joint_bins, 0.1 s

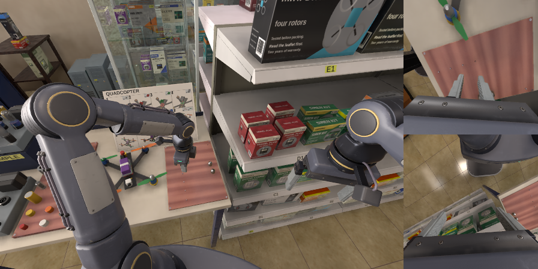R joints -18 -7 3 108 -18 86 23, 307 -205 305, 0 0 -100, 0 100 0, 110. L joints 8 31 20 107 -38 54 -52, 439 178 92, 0 0 -100, 100 5 0, 31. Torso joints 542. Base. Camera 51 18 701, 68 16 -72, 23 -97 0

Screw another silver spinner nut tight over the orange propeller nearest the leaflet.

128 128 128 128 128 128 128 255 116 141 124 116 128 130 149 71 128 128 128 128
